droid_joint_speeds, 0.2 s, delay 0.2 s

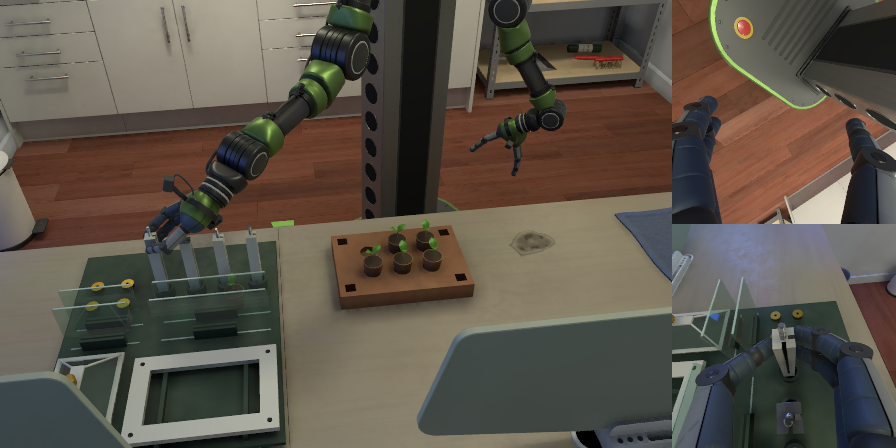R joints 65 25 59 -12 -21 127, 290 -900 900, -35 -74 -57, -90 43 0, 15, tips 0 -15 144, 12 16 146, -12 16 146. L joints 34 -10 45 0 -95 0, 78 217 562, -28 -19 -94, -77 -53 34, 126, tips 0 75 145, 12 -74 147, -12 -74 147. Torso joints 682. Base. Camera 1222 -1052 1640, -67 39 -63, 53 85 -3

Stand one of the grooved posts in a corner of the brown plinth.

[0.01, 0.01, 0.63, 0.17, -0.63, -0.20, 1.00, 0.000, 0.000, 0.000, 0.000, 0.000, 0.000, 0.000, 0.000, 0.000, 0.00, 0.00, 0.00, 0.00, 0.00, 0.00, 0.00, 0.000, 0.000, 0.000, 0.000, 0.000, 0.000, 0.000, 0.000, 0.000, 0.000, 0.000, 0.000, 0.00]
